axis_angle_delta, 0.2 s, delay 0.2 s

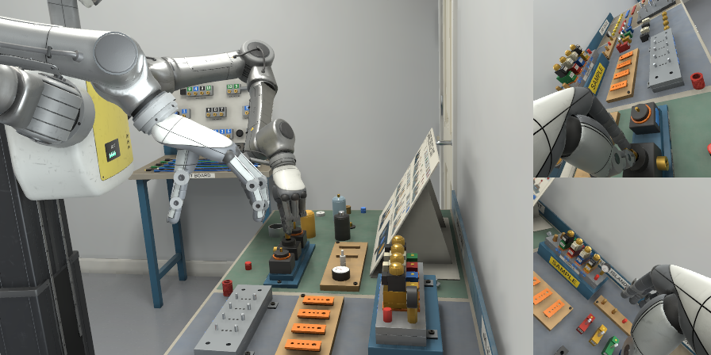R 422 -449 306, 0 0 -100, 100 0 0, 104, tips 9 -10 133, 25 112 135, 7 113 135, -11 113 131. L 490 66 97, -1 -2 -100, -34 94 -2, 0, tips 17 -42 134, 17 -60 135, 7 -49 68, -11 -47 60. Base. Camera 570 -1200 535, -9 97 -24, 99 8 -8

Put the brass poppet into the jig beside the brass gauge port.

right position: 0.0 0.0 0.0
left position: 0.0 0.0 -0.8; rotation: -0.97 -0.24 -0.01 0.5; thumb: 0.0 -0.9 -0.3; index: 0.1 0.7 -0.2; middle: 0.0 0.1 0.0; ring: 0.0 0.1 0.0
base: 0.0 0.0 0.0
